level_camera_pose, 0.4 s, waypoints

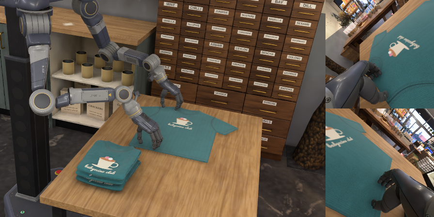R 16 825 1345, 2 100 0, 97 -2 -25, 50, tips 15 14 124, 21 79 125, 4 79 125, -12 80 122, -27 82 109. L 112 826 1704, 2 100 0, -97 2 26, 50, tips 15 -14 124, 21 -80 126, 4 -80 125, -12 -80 122, -27 -82 109. Base. Camera 1642, 4 44 90, 100 -9 0
R504706586502600500597498475050t500500500i500500500m500500500r500500500l500500500 L528706676502600500403502526050t500500500i500500500m500500500r500500500l500500500 B500500500

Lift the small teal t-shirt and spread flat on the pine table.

R504707586502600500597498475049t500501500i500499501r500496500l500497500 L528707676502600500403502526048t499498500i500501499m500501500r500503500l500503500
